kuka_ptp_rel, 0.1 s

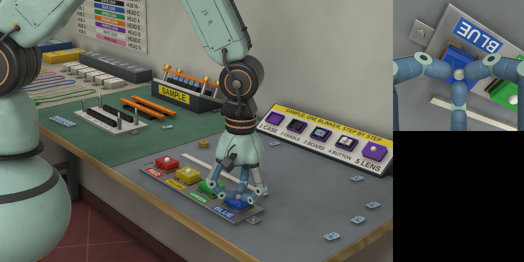R joints 45 32 115 14 27 -147, 290 -316 825, 0 0 -100, -1 100 0, 16, tips 0 -17 130, 13 8 129, -13 8 129. Torso joints 253. Base. Camera -369 -965 1327, 60 71 -36, 76 -65 0

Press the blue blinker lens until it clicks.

PTP_REL {A1 -0.13, A2 -0.05, A3 0.23, A4 0.06, A5 -0.22, A6 0.06}
GRIP(15.8)
